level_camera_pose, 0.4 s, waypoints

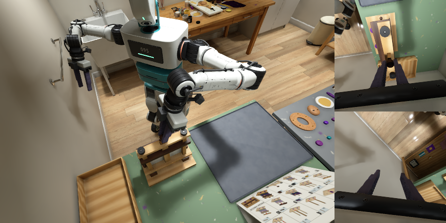R -550 640 678, -16 94 -30, 88 0 -47, 66. L -60 549 280, -28 95 -13, 40 -1 -92, 23. Base. Camera 906, -7 81 59, 100 8 0
R362660420484594470588500453066 L485637320472595487540499408023 B500500500

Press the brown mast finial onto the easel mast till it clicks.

L485639320472595488539500408015
